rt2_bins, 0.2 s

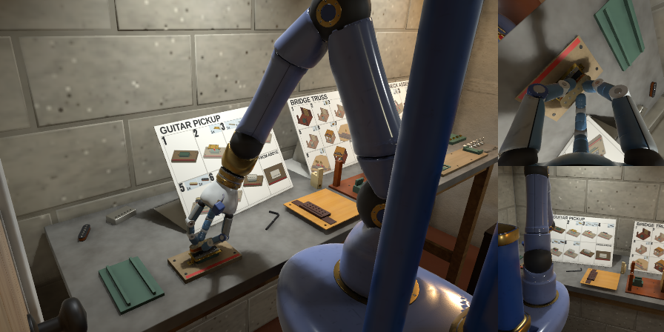R 367 230 54, 6 46 -89, 90 36 25, 15, tips 0 -18 146, 10 6 144, -16 9 146. Base. Camera -268 526 529, 77 -52 -38, -55 -83 2

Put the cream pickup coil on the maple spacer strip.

0 128 128 127 128 128 128 255 128 128 128 128 128 128 128 128 128 128 128 128
